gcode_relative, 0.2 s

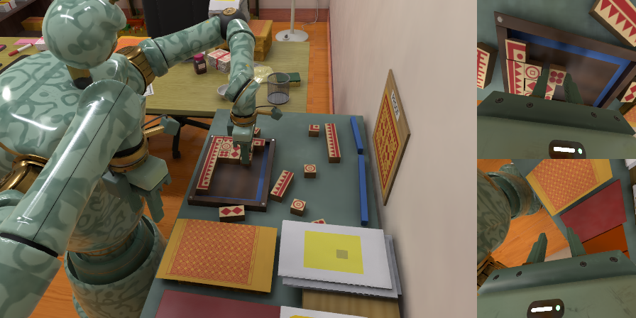R 338 -221 1041, 0 -1 -100, 94 -33 0, 39. L 446 151 846, 0 0 -100, 1 -100 0, 30. Base. Camera 593 -574 1511, -17 72 -68, 98 17 -6

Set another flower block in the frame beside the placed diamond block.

T2 G91 G1 X-2.6 Y-0.8 Z-5.0 A0.0 B0.0 C0.0 S0.2
